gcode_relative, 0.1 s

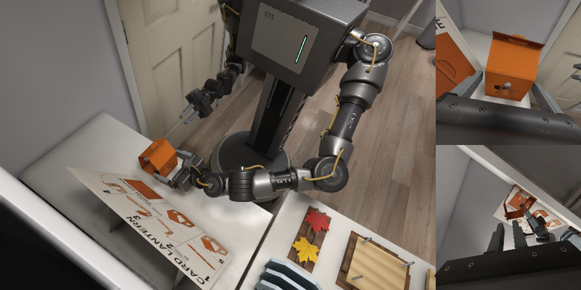R 448 -147 883, 99 15 0, -10 70 -71, 19. L 619 -55 860, 13 -93 -34, -99 -14 0, 104. Base. Camera 875 316 1592, -48 -33 -81, -65 76 7

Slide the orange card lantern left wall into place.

T2 G91 G1 X-1.3 Y7.8 Z4.4
